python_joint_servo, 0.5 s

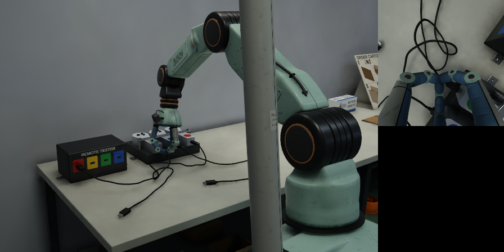R joints 4 45 71 12 68 -12, 552 3 49, -18 20 -96, 98 5 -18, 0, tips 0 -7 132, 7 1 134, -7 0 133. Torso joints 258. Base. Camera -528 681 525, 78 -56 -29, -58 -82 1
arm.servo_j([0.077, 0.785, 1.232, 0.216, 1.186, -0.214])
arm.gripper.move(0.000)
arm.move_thumb(0.000, -0.007, 0.132)
arm.move_index(0.007, 0.001, 0.134)
arm.move_middle(-0.007, 0.000, 0.133)
torso.move(0.258)
base.move(0.000, 0.000, 0.000)

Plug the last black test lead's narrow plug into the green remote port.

arm.servo_j([0.102, 0.781, 1.242, 0.291, 1.165, -0.290])
arm.gripper.move(0.031)
arm.move_thumb(0.000, 0.015, 0.111)
arm.move_index(-0.024, -0.014, 0.094)
arm.move_middle(0.024, -0.014, 0.095)
